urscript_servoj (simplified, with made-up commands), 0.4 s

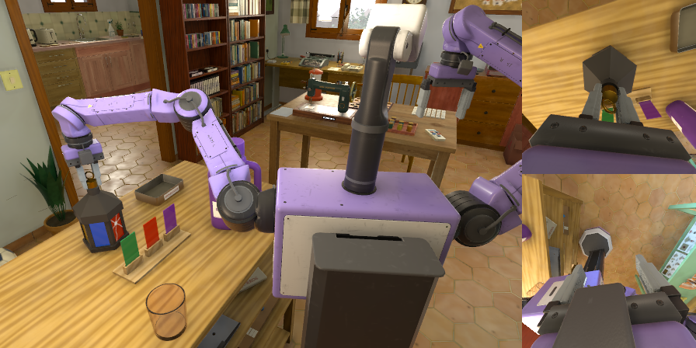R joints 170 51 57 100 27 -155 113, 337 -258 448, 0 0 -100, 0 -100 0, 94. L joints 128 24 -87 74 82 -100 158, 269 724 222, 0 0 -100, 66 -75 0, 28. Torso joints 808. Base. Camera -529 163 706, 88 6 -47, 7 -100 1
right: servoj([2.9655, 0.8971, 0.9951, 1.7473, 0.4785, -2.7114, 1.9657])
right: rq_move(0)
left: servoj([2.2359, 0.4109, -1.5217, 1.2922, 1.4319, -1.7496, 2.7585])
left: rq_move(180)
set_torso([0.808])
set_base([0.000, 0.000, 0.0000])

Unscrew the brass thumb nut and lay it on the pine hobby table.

right: servoj([2.9677, 0.8989, 0.9937, 1.7486, 0.4795, -2.7125, 1.9664])
left: servoj([2.2368, 0.4055, -1.5253, 1.3018, 1.4327, -1.7496, 2.7744])
left: rq_move(139)
set_base([0.000, 0.000, -0.0003])
